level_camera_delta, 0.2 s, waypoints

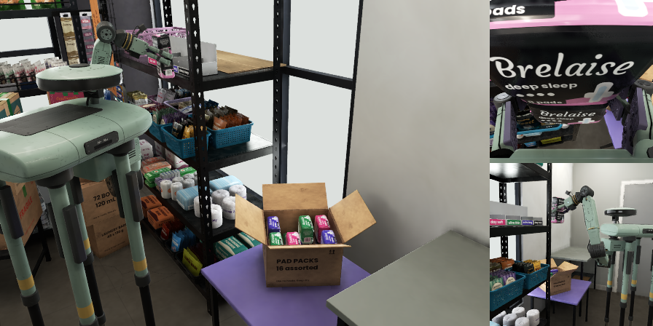R -334 257 1693, 81 46 36, 41 0 -91, 86. Base. Camera 1641, -1 40 92, 100 2 0

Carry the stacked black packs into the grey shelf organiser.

R476472554500482500499 B500500500
